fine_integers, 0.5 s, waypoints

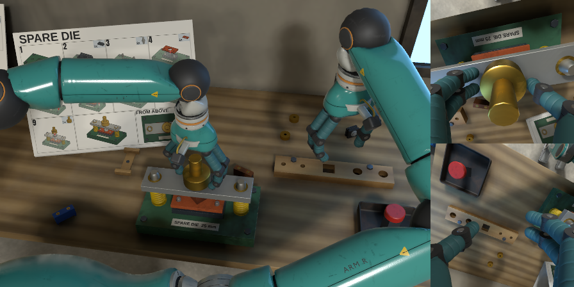R 378 -467 227, 0 0 -100, -30 95 0, 59, tips 0 -39 146, 12 38 146, -12 37 146. L 404 -199 131, 0 0 -100, 41 91 0, 60, tips 0 39 145, 12 -37 147, -12 -38 147. Base. Camera -231 -252 844, 71 1 -70, -1 -100 -3
37818,-46727,22689,4724,-31051,25,5937,0,-3892,14552,1152,3769,14637,-1152,3742,14634,40442,-19941,13083,6544,30674,-8,5988,0,3942,14550,1151,-3740,14654,-1152,-3771,14670,0,0,0

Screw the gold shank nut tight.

37780,-46651,22615,4684,-31048,18,6030,0,-3947,14551,1152,3752,14640,-1152,3776,14637,40470,-19885,13031,7471,30464,2,4882,0,3492,14550,1152,-3092,14658,-1151,-3123,14674,-81,2,-1
